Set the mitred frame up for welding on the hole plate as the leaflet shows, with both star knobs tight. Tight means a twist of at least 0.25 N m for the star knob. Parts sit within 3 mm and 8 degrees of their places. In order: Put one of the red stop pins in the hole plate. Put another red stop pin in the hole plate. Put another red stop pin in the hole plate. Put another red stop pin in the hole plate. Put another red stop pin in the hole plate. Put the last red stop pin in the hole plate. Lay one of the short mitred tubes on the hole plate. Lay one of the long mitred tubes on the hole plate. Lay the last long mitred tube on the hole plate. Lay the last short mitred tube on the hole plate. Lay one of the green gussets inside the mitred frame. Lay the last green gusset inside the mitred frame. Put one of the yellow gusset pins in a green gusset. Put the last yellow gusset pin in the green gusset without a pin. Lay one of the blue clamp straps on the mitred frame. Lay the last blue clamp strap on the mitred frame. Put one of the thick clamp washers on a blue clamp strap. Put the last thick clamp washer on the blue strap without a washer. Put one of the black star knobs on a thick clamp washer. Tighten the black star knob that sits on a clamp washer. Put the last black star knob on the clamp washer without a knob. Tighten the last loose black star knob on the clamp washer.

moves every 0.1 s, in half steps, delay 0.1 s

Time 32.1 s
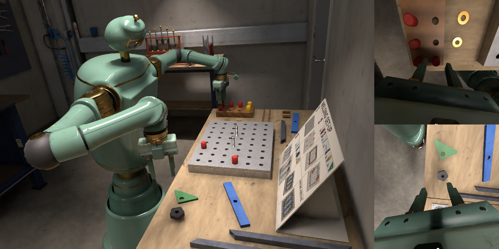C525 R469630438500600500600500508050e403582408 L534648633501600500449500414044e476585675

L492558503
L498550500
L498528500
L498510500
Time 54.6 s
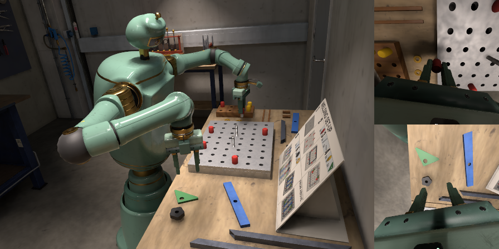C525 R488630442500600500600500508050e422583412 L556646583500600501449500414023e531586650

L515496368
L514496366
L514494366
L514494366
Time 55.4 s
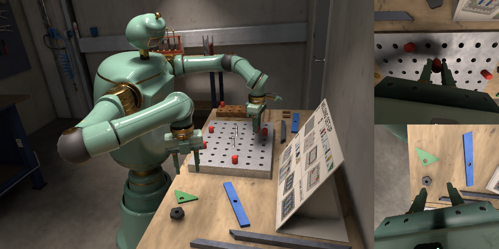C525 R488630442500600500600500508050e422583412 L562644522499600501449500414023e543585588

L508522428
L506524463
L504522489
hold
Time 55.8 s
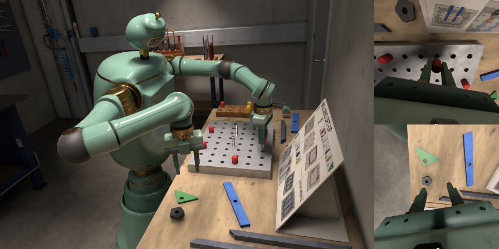C525 R488630442500600500600500508050e422583412 L563648509500600501449501414023e539588576

L500502502498500500500
hold
hold
L500500502
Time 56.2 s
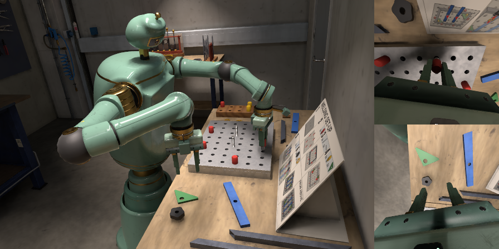C525 R488630442500600500600500508050e422583412 L563650509500600500449500414023e539589577

hold
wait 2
L498500502
L498504502
L498508502
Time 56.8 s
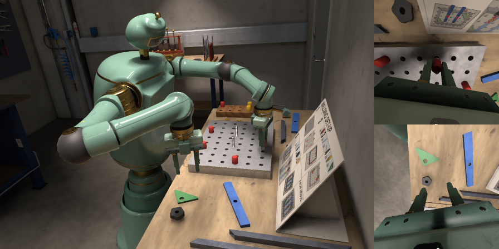C525 R488630442500600500600500508050e422583412 L564650509500600500449500414023e539590577

L498510500
L498510500
L500508500
L500508500
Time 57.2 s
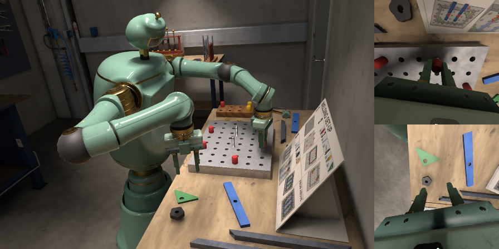C525 R488630442500600500600500508050e422583412 L563652509500600500449500414023e539591577

L498510500
L498508500
L498508502
L498508502
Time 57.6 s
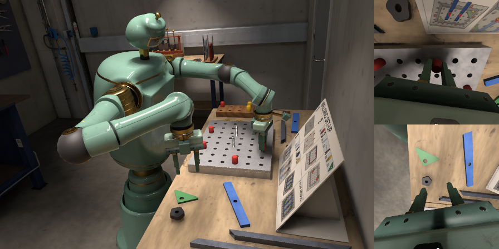C525 R488630442500600500600500508050e422583412 L563655509500600500449500414023e539592577

L498510500
L498508500
hold
hold
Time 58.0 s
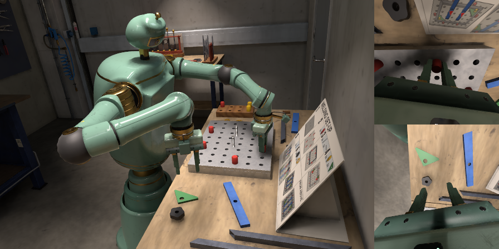C525 R488630442500600500600500508050e422583412 L563657509500600500449500414023e539593577

L498500502500500500514
L498500502500500500511
hold
L500498500
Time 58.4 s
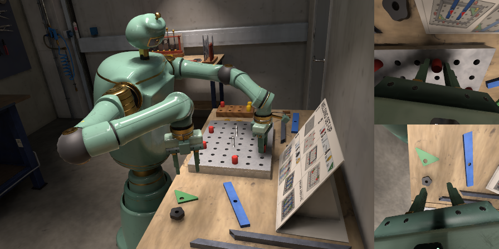C525 R488630442500600500600500508050e422583412 L563657509500600500449500414034e539594577

L500486500
L500460500
L496446523
L487450571
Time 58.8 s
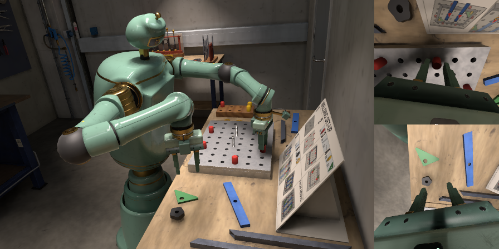C525 R488630442500600500600500508050e422583412 L563650511500600500449500414034e540590579

L480466615500500500510
L478482633500500502500
L476492636
L476496636
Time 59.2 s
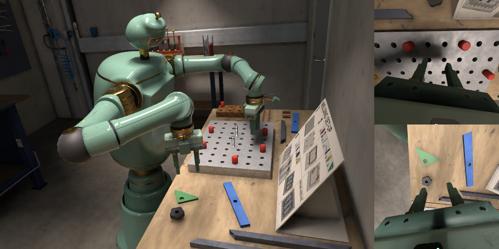C525 R488630442500600500600499508050e422583412 L559645537501600499449500414044e545585608

L474496636
L474496636
L474496638
L474496638
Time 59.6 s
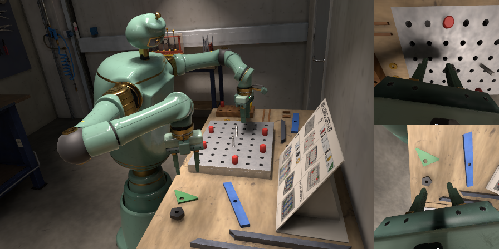C525 R488630442500600500600499508050e422583412 L554644566501600499449500414044e538584637

L476496636
L476494636
L476494636
L476496636
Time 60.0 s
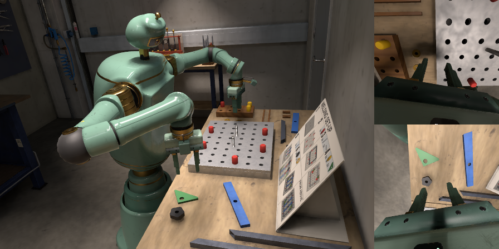C525 R488630442500600500600499508050e422583412 L549643591501600499449500414044e526584656

L476496636
L476496636
L474496638
L476498636
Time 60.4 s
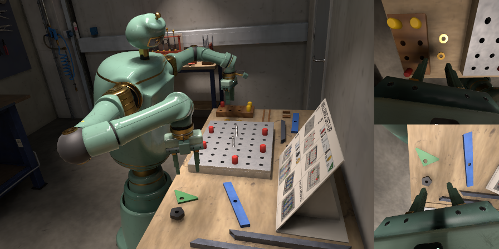C525 R488630442500600500600499508050e422583412 L544642624501600499449500414044e496585678

L478504623
L482516600500500502500
L489522567
L495524531
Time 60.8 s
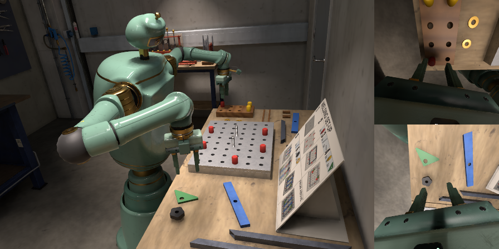C525 R488630442501600500600499508050e422583412 L540644643500600499449499414044e481585682

L498518511
L498508502502500500500
hold
hold
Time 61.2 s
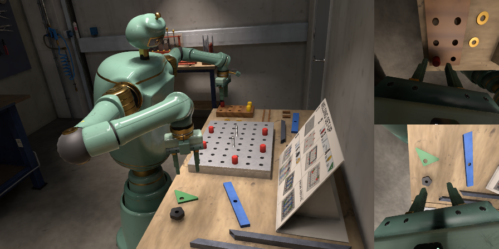C525 R488630442500600500600500508050e422583412 L540647646500600500449500414044e478585683

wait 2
L492502503
L485512507
L487536504e492508501
L492556501e504510499
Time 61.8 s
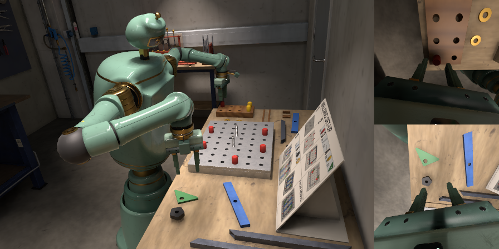C525 R488630442500600500600500508050e422583412 L538650647500600500449500414044e477584683

L498548500
L498528500
L498512500
hold
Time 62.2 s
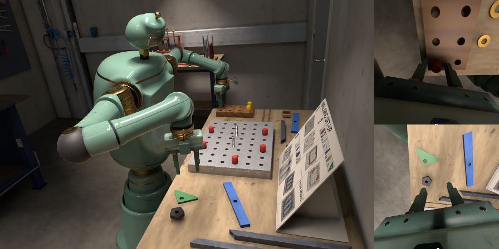C525 R488630442500600500600500508050e422582412 L537659647500600500449500414044e478586683

hold
L500498500500500500470
hold
hold
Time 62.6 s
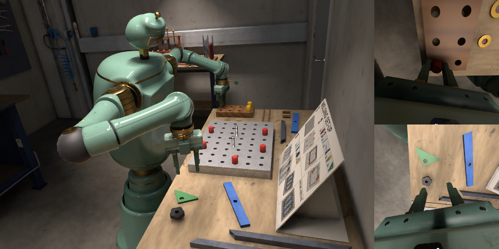C525 R488630442500600500600500508050e422582412 L537659647500600500449500414023e478586683

hold
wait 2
L498474500
L499446496
L503424471
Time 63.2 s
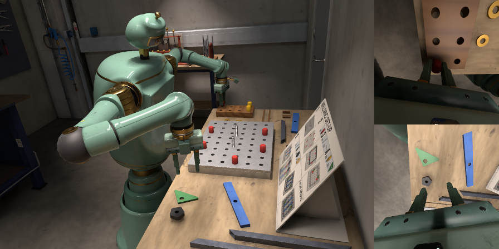C525 R488630442500600500600500508050e422582412 L537653646500600500449500414023e476585683

L506420440
L511442407
L515474382
L515492372
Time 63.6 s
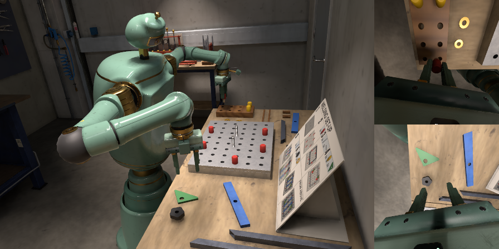C525 R488630442500600500600500508050e422582412 L539642631500600500449500414023e484584682

L513496372
L513498372e615498438
L515500372e615496422
L517502371
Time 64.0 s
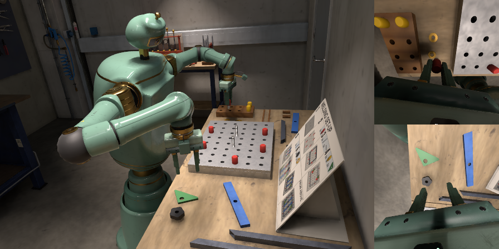C525 R488630442500600500600500508050e422583412 L542641604500600501449500414023e509585671

L512512378
L509528409
L505538442
L502532473
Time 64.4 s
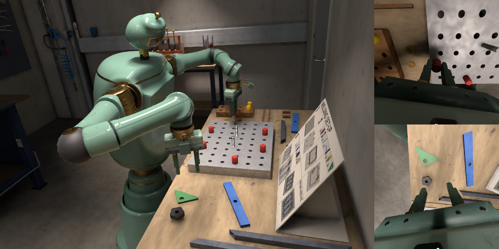C525 R488630442500600500600500508050e422583412 L545647581499600500449500414023e530587651

L501522492
L500512500
hold
hold
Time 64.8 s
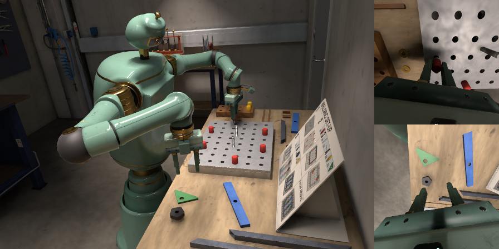C525 R488630442500600500600500508050e422583412 L545650580500600500449500414023e531589650

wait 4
L502500500
L504502499
L504506499
L502508500
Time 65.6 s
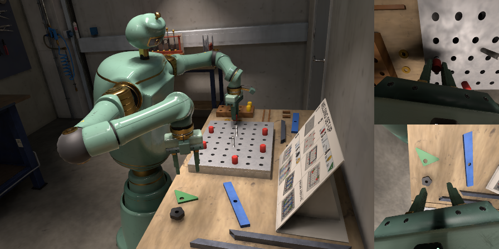C525 R488630442500600500600500508050e422583412 L546650580500600500449500414023e531589650

L500510500
L500510500
L500510500
L500508500
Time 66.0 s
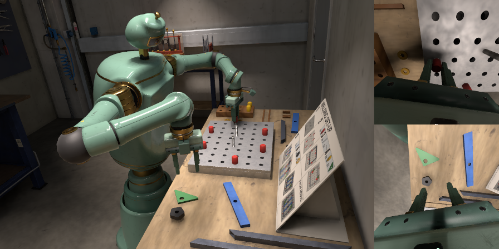C525 R488630442500600500600500508050e422583412 L546653580499600500449500414023e531590650

L500508500
L500510500
L500510500
L500510500
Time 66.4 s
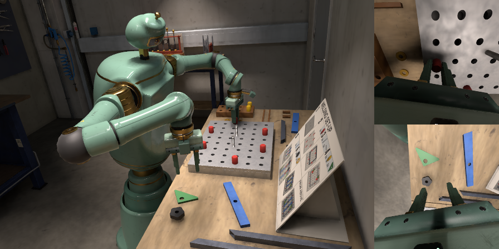C525 R488630442500600500600500508050e422583412 L546655580500600500449500414023e531591650

L500506500
hold
hold
L500498500
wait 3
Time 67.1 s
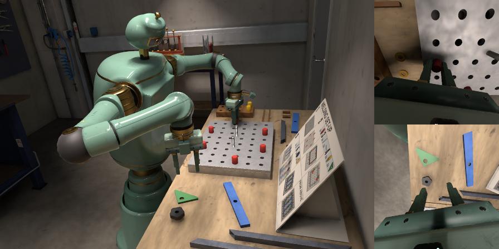C525 R488630442500600500600500508050e422583412 L546656580500600500449500414023e531592649

L500500500500500500514
L500500500500500500511
hold
hold
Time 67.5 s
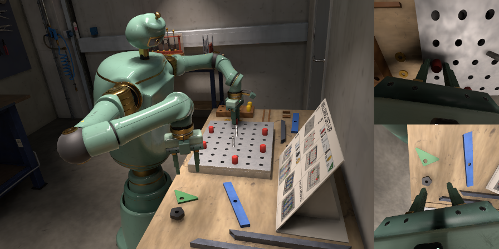C525 R488630442500600500600500508050e422583412 L546656580500600500449500414034e531592649

L498494500
L500472500
L512452500500508498500
L554452493502534498500
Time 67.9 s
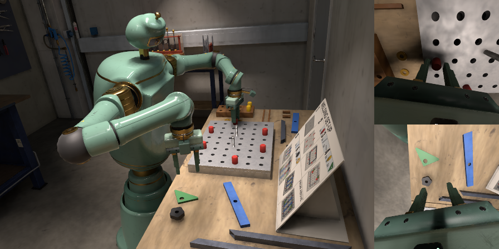C525 R488630442500600500600500508050e422583412 L547651579500600500447500415034e531589650

L599464486502560500506
L623480482500574502500
L631490480500580500500
L633494480500580498500
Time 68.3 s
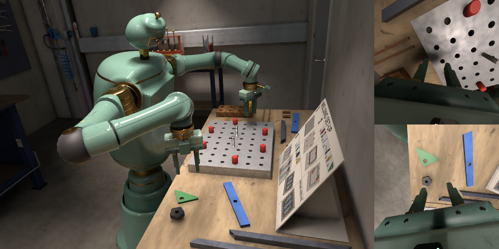C525 R488630442500600500600500508050e422583412 L571646576499600500412499452040e537590639

L633494480500580498500
L627498481502576498500
L621502482501574496500
L599510486499562496500
